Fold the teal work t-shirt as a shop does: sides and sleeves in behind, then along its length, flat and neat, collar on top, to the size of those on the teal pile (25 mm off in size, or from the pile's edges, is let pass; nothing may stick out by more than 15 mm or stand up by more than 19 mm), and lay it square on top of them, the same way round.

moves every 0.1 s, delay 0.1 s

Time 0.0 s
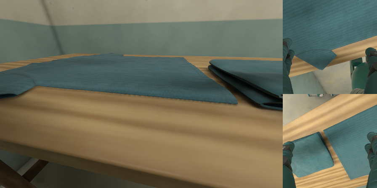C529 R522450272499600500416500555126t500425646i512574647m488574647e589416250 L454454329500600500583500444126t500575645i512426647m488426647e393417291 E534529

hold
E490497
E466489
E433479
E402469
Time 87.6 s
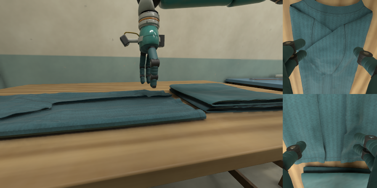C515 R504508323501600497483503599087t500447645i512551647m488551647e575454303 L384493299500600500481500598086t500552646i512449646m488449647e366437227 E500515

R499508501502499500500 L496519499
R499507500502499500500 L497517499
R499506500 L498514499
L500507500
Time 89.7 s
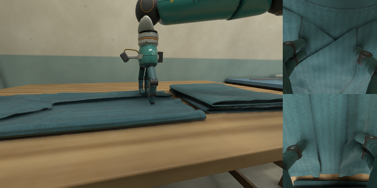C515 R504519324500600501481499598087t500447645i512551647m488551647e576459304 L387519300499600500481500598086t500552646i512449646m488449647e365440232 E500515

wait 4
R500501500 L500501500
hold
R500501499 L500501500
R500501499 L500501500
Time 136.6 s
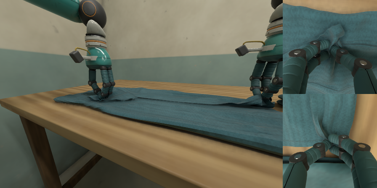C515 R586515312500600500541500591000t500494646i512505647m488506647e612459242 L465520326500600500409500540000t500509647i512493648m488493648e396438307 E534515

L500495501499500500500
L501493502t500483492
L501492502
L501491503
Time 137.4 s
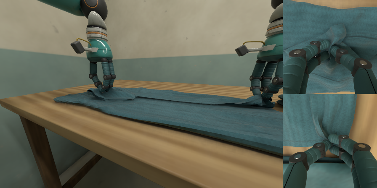C515 R586515312500600500541500591000t500494646i512505647m488506647e612459242 L465514328500600500409500540000t500509647i512493648m488493648e396437307 E534515

hold
hold
L500499501
R501499501 L501493503
R501498503 L503487506
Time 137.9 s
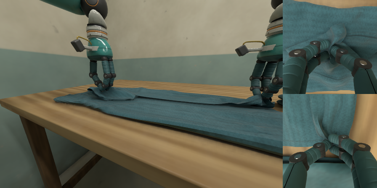C515 R586515312500600500541500591000t500494646i512505647m488506647e612459242 L465513328500600499409500540000t500509647i512493648m488493648e396437307 E534515

R501497504 L503484508501500500500
R501497504 L504482509
R502497504 L505480511
R503497505 L505480512
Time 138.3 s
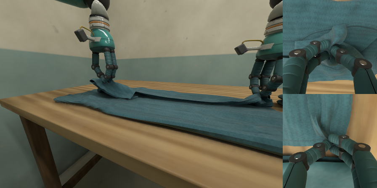C515 R586513314500600500541500591000t500494646i512505647m488506647e611459243 L467505332500600500409500540000t500509647i512493648m488493648e396439308 E534515

R502497505 L506480513
R502497505 L507479515
R503497506 L507480517
R503497507 L508481518
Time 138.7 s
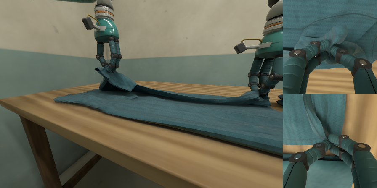C515 R587512315500600500541500591000t500494646i512505647m488506647e610458244 L469497337500600500409500540000t500508647i512493648m488493648e398446314 E534515

R503498507 L509482520e518519520
R503498507 L509483521e519515518
R503498507 L510485522502501500500e518510515
R503498507 L511486525503500499500e517503512
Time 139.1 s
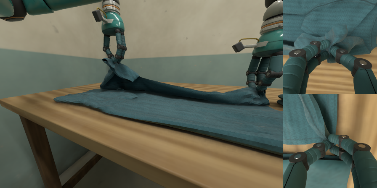C515 R589511319500600500541500591000t500494646i512505647m488506647e608458247 L473488347501600500409500541000t500508647i512493648m488493648e406454322 E534515

R504498508 L511485527504500499500e516494509
R504498508 L512486528505500498500e514493507
R503498508 L513488529506500498500e516496508
R503499507 L512491529507500498500e513496506
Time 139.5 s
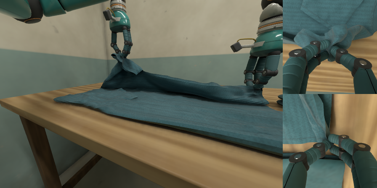C515 R590510322500600500541500591000t500494646i512505647m488506647e606458249 L478482359503600506409501541000t500508647i512493648m488493648e413454327 E534515

R504500508 L512493529507500497500e513497506
R504501508 L512494529507500497500
R503501507 L512498528506500498500
R503501507 L512501527505500498500
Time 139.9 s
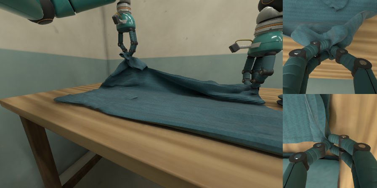C515 R592510326500600500541500591000t500494646i512505647m488506647e603458252 L483479372507599515409500541000t500508647i512493648m488493648e420453330 E534515

R503502507 L511503525505500498500
R503502506 L510504524505500498500
R503503506 L510506523505500498500
R503503506 L509507522505500498500
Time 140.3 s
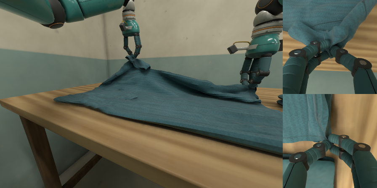C515 R593511329500600500541500591000t500494646i512505647m488506647e600458254 L488481383510597522409500541000t500508647i512493648m488493648e426455333 E534515

R502503506 L509508521505500498500
R502503505 L508508520504500498500
R502503504 L507509518503500499500
R502503504 L507509516503500499500
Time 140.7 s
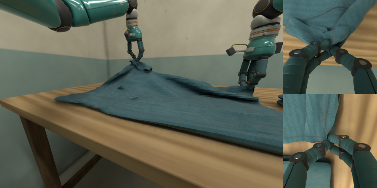C515 R594512331500600500541500591000t500494646i512505647m488506647e597459256 L492484393512595527409500541000t500508647i512493648m488493648e430457334 E534515

R501502504 L507508514504500499500
R502502503 L505507513503500499500
R501501502 L503504507502500499500
L501501502
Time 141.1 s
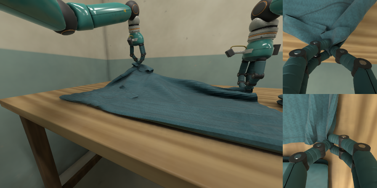C515 R595513333500600500541500591000t500494646i512505647m488506647e595460258 L495488399514594531409500540000t500508647i512493648m488493648e434459336 E534515

hold
hold
hold
hold
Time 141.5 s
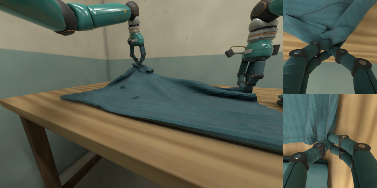C515 R595513333500600500541500591000t500494646i512505647m488506647e595460258 L495488399514594532409500540000t500508647i512493648m488493648e433459336 E534515

hold
hold
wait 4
R501500502501499499500
R502500505502499498500
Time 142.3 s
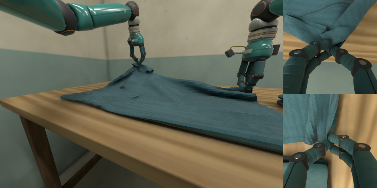C515 R595513333500600500541500591000t500494646i512505647m488506647e595460258 L495488399514594532409500540000t500508647i512493648m488493648e433459336 E534515

R503500507503500498500
R503500508504500499500
R504499509504500499500
R505499509504500498500
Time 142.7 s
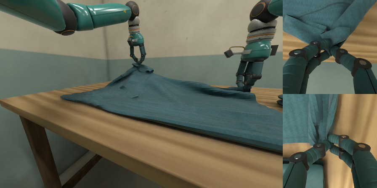C515 R596513335502600504540495592000t500494646i512505647m488506647e594460258 L495488399514594532409500540000t500508647i512493648m488493648e433459336 E534515

R504499509504500498500
R503500508504500498500
R503500507504500498500
R503500505503500499500
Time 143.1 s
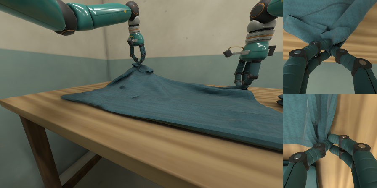C515 R598513339505599510540489591000t500494646i512505647m488506647e594460259 L495488399514594532409500540000t500508647i512493648m488493648e433459336 E534515

R502500503
hold
hold
hold
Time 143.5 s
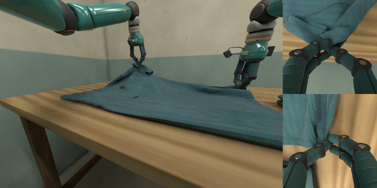C515 R599513341506599513540486591000t500494646i512505647m488506647e594460259 L495488399514594532409500540000t500508647i512493648m488493648e433459336 E534515

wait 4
R499499499 L499498497499500500500
R499498498 L497496493498500501500
R499497498499501500500 L496495490497500501500
R499496497 L496495490
R498496497499500501500 L496495490498500501500
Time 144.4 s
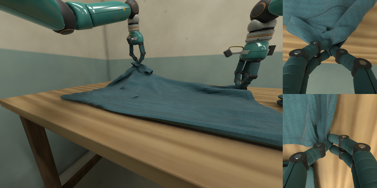C515 R598512340506599512540487591000t500494646i512505647m488506647e594459259 L494486396513595529409500541000t500508647i512493648m488494648e433459335 E534515

R498496497499500501500 L495496488497500501500
R498497496499500501500 L495496487497500501500
R498497496 L494496487497500501500
R498497495498500501500 L494496486497500501500
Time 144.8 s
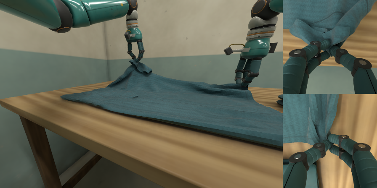C515 R598511339505599511540488591000t500494646i512505647m488506647e595458258 L492484391512596526409500541000t500508647i512493648m488494648e430458334 E534515

R498496495 L494497485497500501500
R498497495499500500500 L493498484497500502500
R498498495498500500500 L493498484497500502500
R498499495498500501500 L493499484496500501500
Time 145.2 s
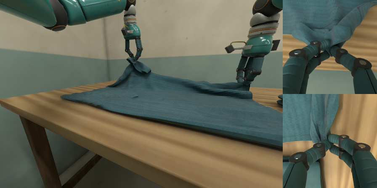C515 R597509337504600509540490591000t500494646i512505647m488506647e596457257 L489483384510597522409500541000t500508647i512493648m488494648e427457333 E534515

R497499495498500501500 L493500483496500501500
R497499494498500501500 L492501482497500501500
R497500493498500501500 L492502481497500501500
R497500493498500501500 L492504481497500501500
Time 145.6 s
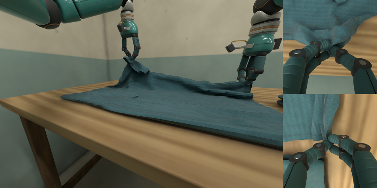C515 R595509334503600506540494591000t500494646i512505647m488506647e597457256 L486483377508598518409500541000t500508647i512493648m488494648e422456332 E534515

R497500493498500501500 L492506481497500501500
R497500493498500501500 L492508480497500501500
R497501493498500501500 L492509480497500502500
R497500493498500501500 L492509481497500501500
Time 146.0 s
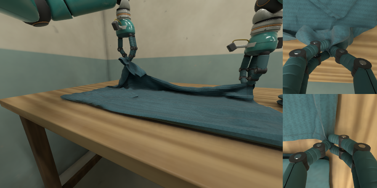C515 R594509331501600503541497591000t500494646i512505647m488506647e599457255 L482485368506599514409500541000t500508647i512493648m488494648e417455329 E534515

R497500493498500501500 L492510482497500501500
R497500493 L492511482497500501500
R497501494 L493511484497500501500
R497502494 L494510485497500501500
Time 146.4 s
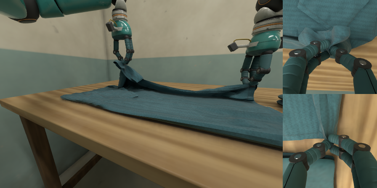C515 R593509328500600500540500591000t500494646i512505647m488506647e601457253 L479490359504599510409500541000t500508647i512493648m488494648e411454325 E534515

R497503494 L494511486497500501500
R498504494 L494512487498500501500
R497505494 L494513487498500501500
R497505494 L495513489498500500500
